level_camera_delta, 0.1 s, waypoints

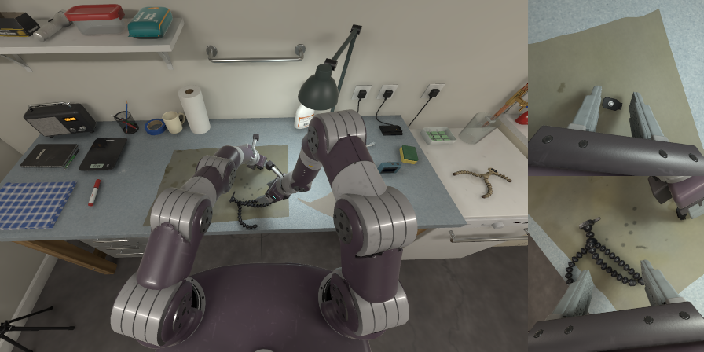R 7 731 442, -49 82 29, 52 1 86, 70. L -17 800 656, 25 83 51, 90 0 -44, 42. Camera 846, 0 81 58, 100 0 0

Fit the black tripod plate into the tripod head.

R500500501500499501500 L498511503501500500500
